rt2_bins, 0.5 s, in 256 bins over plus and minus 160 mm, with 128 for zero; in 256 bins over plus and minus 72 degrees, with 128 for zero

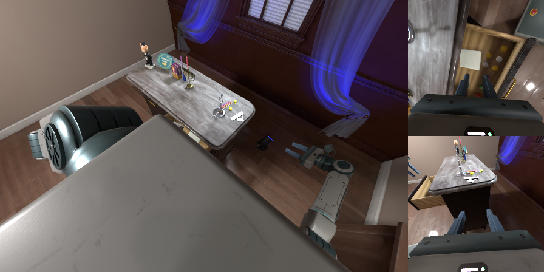R 660 -74 942, 16 89 -43, 99 -17 0, 50. L 310 431 906, 37 8 -93, -91 -19 -37, 30. Camera 102 48 1614, 37 35 -86, 68 -73 0

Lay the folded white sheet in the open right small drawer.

0 128 128 128 128 128 128 138 128 128 129 128 128 128 186
